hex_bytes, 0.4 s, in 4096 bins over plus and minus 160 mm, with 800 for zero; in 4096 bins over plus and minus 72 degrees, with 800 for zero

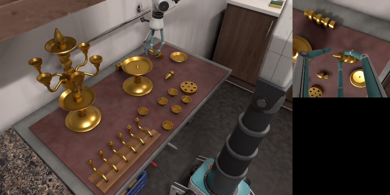R 41 705 1089, -10 99 -7, 78 12 62, 38, tips 0 -46 199, 14 4 202, -14 4 203. Base. Camera 791, 0 70 71, 100 -1 0

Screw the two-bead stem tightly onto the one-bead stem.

8049ED6EE89A7F97FEDF3800800800800800800800800800800800800
